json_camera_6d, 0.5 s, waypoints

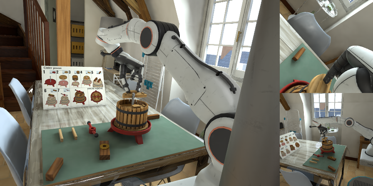R -36 -21 982, 8 100 1, 88 -7 47, 18, tips 20 38 177, 21 92 179, 9 64 89, -14 61 79, -31 59 73. Base. Camera 463, 9 -96 -25
{"arm": {"position": [-0.036, -0.021, 0.982], "rotation": [-0.466, 0.031, 0.884, 0.881, -0.073, 0.467], "gripper": 0.018, "thumb": [0.020, 0.038, 0.177], "index": [0.021, 0.092, 0.179], "middle": [0.009, 0.064, 0.089], "ring": [-0.014, 0.061, 0.079], "little": [-0.031, 0.059, 0.073]}, "base": [0.000, 0.000, 0.000]}

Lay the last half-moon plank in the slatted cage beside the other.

{"arm": {"position": [-0.059, -0.010, 0.973], "rotation": [-0.459, 0.034, 0.888, 0.886, -0.062, 0.460], "gripper": 0.004, "thumb": [0.022, 0.057, 0.173], "index": [0.024, 0.073, 0.173], "middle": [0.009, 0.064, 0.089], "ring": [-0.014, 0.061, 0.079], "little": [-0.030, 0.059, 0.073]}, "base": [0.000, 0.000, 0.000]}
